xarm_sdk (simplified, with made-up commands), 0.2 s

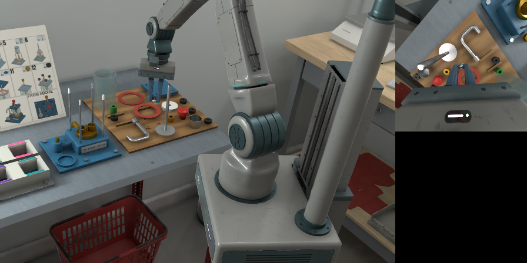R 280 -392 965, 3 16 -99, 99 -14 1, 15. Base. Camera 406 967 1750, -17 -82 -55, -99 13 12
arm.set_servo_cartesian([279.6, -391.6, 965.0, 179.6, -9.3, 82.0])
arm.set_gripper_position(114)
base.move(0.0, 0.0, 0.0)

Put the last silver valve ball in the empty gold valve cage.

arm.set_servo_cartesian([325.0, -367.5, 994.9, 179.9, -8.9, 70.4])
arm.set_gripper_position(100)
